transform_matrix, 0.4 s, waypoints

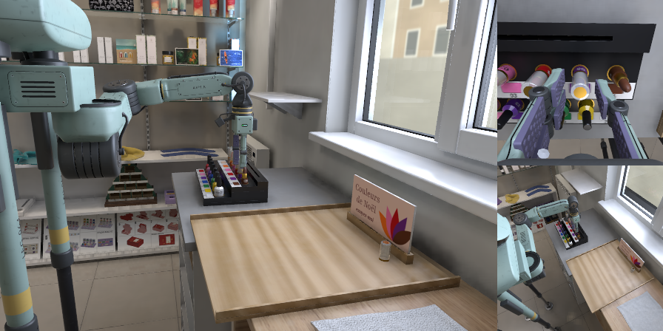R 610 321 118, 0 0 -100, 1 -100 0, 35. Base. Camera 390 -801 402, 21 95 -25, 98 -21 2
matrix: 1.000 0.010 0.000 0.610 0.010 -1.000 -0.001 0.321 0.000 0.001 -1.000 0.118; gripper: 0.035
base: 0.000 0.000 0.000

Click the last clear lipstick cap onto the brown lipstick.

matrix: 1.000 -0.002 -0.004 0.615 -0.002 -1.000 -0.001 0.312 -0.004 0.001 -1.000 0.143
